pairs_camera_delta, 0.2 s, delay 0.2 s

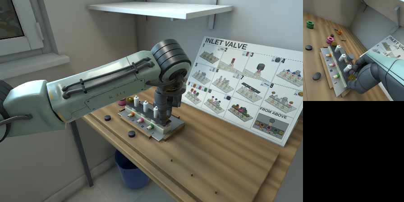R 43 48 610, 0 85 53, 20 -52 83, 17, tips 20 38 149, 31 74 150, 8 74 150, -13 51 68. Base. Camera 448, -2 -86 -52

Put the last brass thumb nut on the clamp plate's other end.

position x=-1 y=+0 z=+0 rotation rx=+0.5 ry=+21.5 rz=+13.3 grip=-16 thumb thumb_x=+0 thumb_y=+11 thumb_z=-3 index index_x=+0 index_y=-6 index_z=-2 middle middle_x=-1 middle_y=-5 middle_z=-2 ring ring_x=+0 ring_y=+0 ring_z=+0 | base forward=+0 left=+0 turn_left=+0.0
